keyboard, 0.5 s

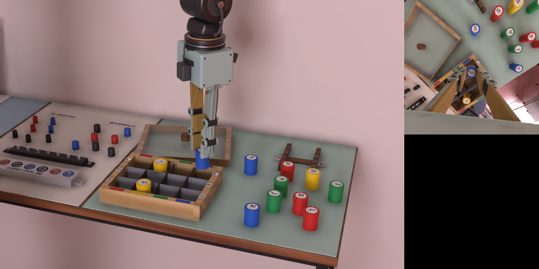R 12 624 1248, 0 100 0, 47 0 -88, 33. Base. Camera 740, 1 43 90, 100 -2 0

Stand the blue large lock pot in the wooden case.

> f38 x3
